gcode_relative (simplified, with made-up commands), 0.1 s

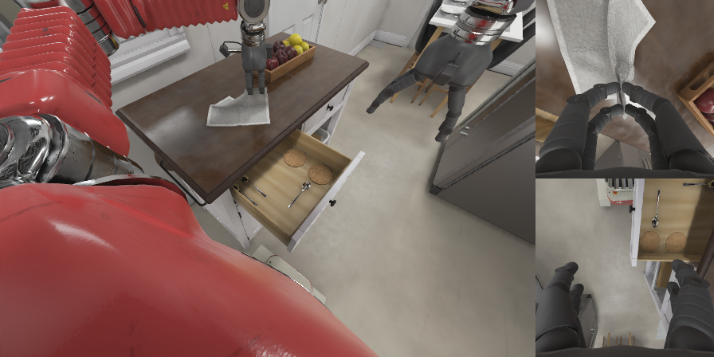R 544 1 1061, 0 0 -100, 0 100 0, 126, tips 18 -74 147, 18 74 147, -18 74 147, -18 -74 147. L 521 426 986, 18 14 -97, 77 60 22, 0, tips 18 2 147, 18 -14 147, -18 -9 146, -18 6 147. Camera 91 43 1324, 42 33 -84, 62 -79 0

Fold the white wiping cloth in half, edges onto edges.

T2 G91 G1 X-6.9 Y-6.3 Z-6.1 A1.2 B-1.6 C0.7 S0.0
